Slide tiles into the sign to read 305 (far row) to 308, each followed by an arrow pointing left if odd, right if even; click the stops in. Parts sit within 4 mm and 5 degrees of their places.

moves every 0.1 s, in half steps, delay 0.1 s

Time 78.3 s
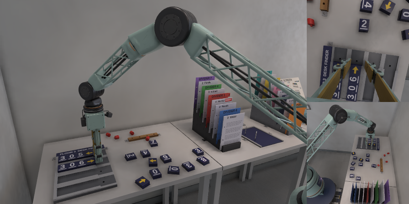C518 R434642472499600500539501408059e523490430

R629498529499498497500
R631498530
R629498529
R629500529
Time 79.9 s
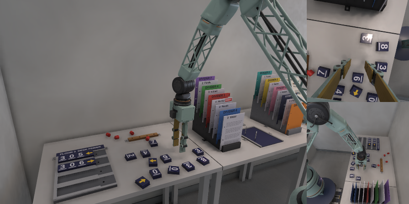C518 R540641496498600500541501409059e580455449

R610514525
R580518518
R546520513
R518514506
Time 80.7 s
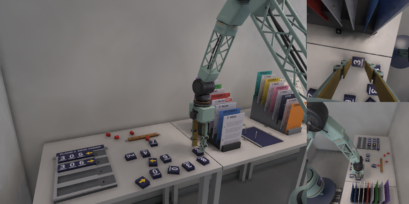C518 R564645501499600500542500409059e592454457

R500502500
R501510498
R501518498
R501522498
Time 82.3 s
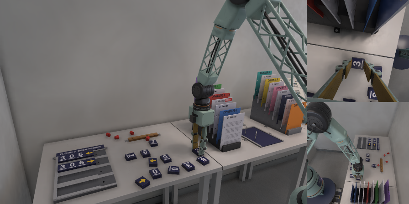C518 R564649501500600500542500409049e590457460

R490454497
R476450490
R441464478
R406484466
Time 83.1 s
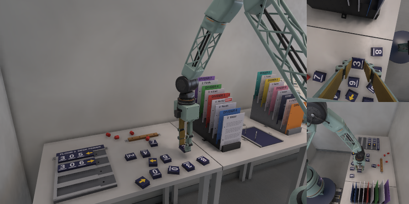C518 R537639491502600501542500409049e575454444

R372502454
R370502452
R372502454
R372502454
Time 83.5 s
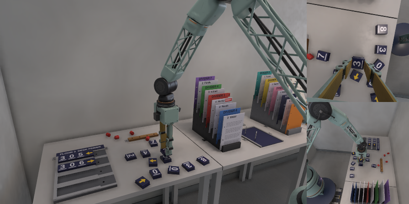C518 R515639483502600501541500409049e564458439

R372502454499502506500
R372500454
R372502454
R370502452
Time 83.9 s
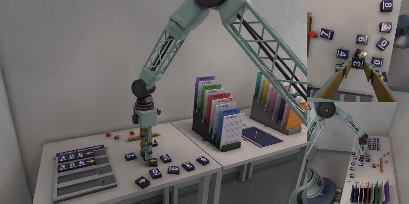C518 R489639473502600500540500408049e551464432

R370502452500500504500
R372502454
R373504456500502504500
R381510459
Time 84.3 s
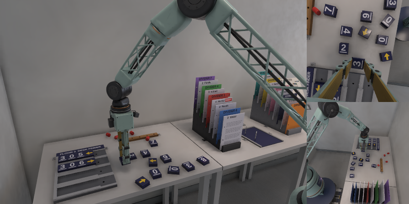C518 R463639464502600501540500408049e537472426

R406518466
R437528477
R467530490
R488524497
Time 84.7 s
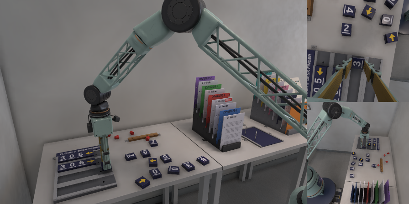C518 R444642456502600501539500408049e526482421

R499518502
R501514503
hold
R502504501
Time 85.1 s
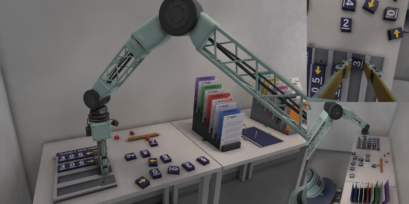C518 R442646456500600500539500408049e524484422

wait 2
R490504497
R478504490
R459504483
R448504479
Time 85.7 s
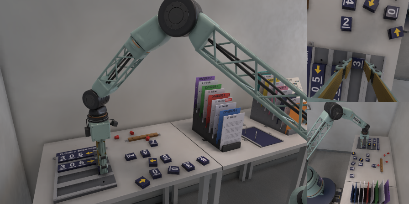C518 R440646455500600500539500408049e523485422

R452504479
R465504484
R483504493
hold
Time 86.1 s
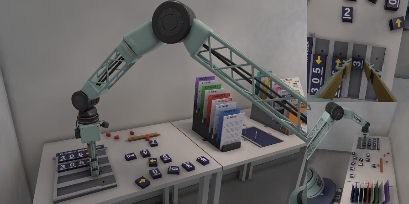C518 R431646451501600501539500408049e518490419

R498504499
hold
R500504500500500500510
hold
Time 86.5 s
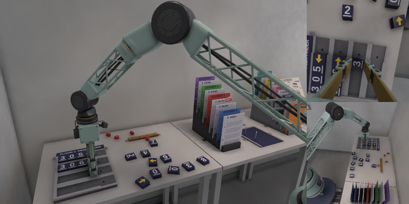C518 R430646451500600500539500408049e518490419

R500504500
hold
R500500500
R503488499
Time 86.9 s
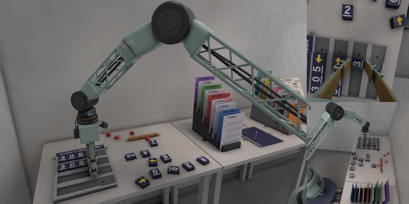C518 R430647451500600500539500408059e518490419

R512474500500496500500
R544468505500486500500
R578478508500476500500
R611490511500466500500
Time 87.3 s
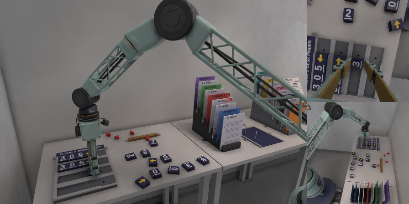C518 R436642452500600500545501411059e524483419

R626496511498460499500
R637498510499458497500
R637498510499458497500
R637498510500458496500
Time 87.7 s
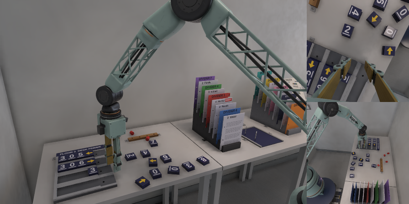C518 R462642454498600501568502427059e539469421

R636498512499458495500
R636500512499458495500
R638500513499458495500
R638500513500458493500
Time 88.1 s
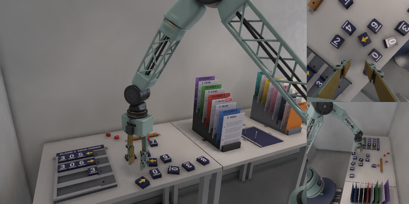C518 R486641456497600500585502447059e549461423

R636502512500458493500
R630506511500458496500
R620510509500462496500
R586516508500474496500
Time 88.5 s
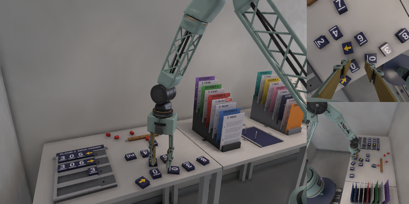C518 R514642458498600500597502475059e562453427

R551520504500484493500
R520516502
hold
hold
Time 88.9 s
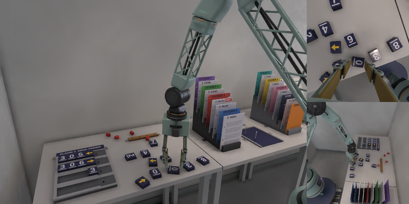C518 R527645459499600500599501488059e566453431

hold
R500510500
R501518498
R500522500
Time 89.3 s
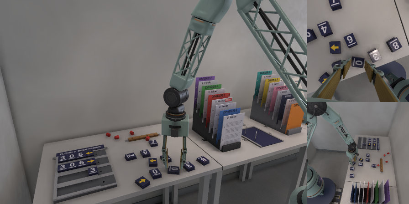C518 R526645459500600500599500488059e565453431

R500518500
R500512500
hold
R500500500
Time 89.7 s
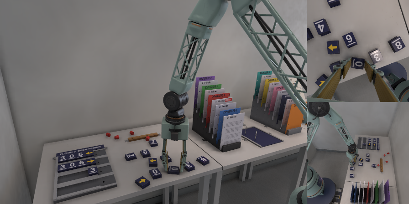C518 R527649459500600500599500488059e562456433

hold
R500500500500500500460
R500500500500500500460
R500500500500500500460
R500500500500500500460
R500500500500500500490
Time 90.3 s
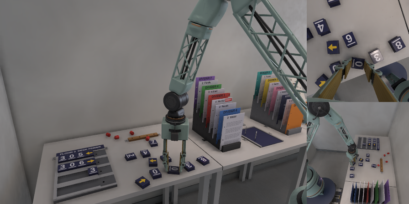C518 R526649459500600500599500488049e562456433

R500500500500500500490
R500498500500500500490
R500488500
R497472501
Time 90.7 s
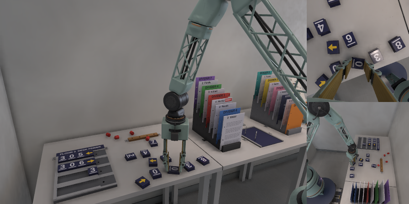C518 R527649459500600500599500488049e563456432

R491456499500494500500
R478450499500484500500
R444464497500460500500
R407484497500436500500
